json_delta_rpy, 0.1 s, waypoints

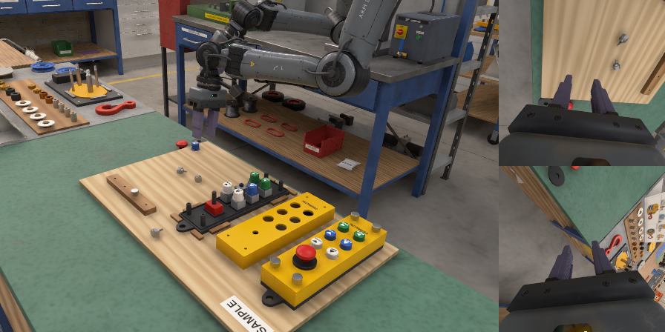R 488 -118 184, 52 15 -84, 77 35 53, 38. L 451 157 92, 7 19 -98, 63 76 19, 37. Base. Camera 239 1216 565, 7 -88 -47, -99 -10 5

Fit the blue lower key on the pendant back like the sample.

{"right": {"position": {"x": 0.4, "y": 0.5, "z": -0.2}, "rotation": {"roll": 0.1, "pitch": 0.0, "yaw": 0.0}}, "left": {"position": {"x": 26.3, "y": -40.1, "z": -12.0}, "rotation": {"roll": -7.8, "pitch": 2.6, "yaw": 0.3}}}
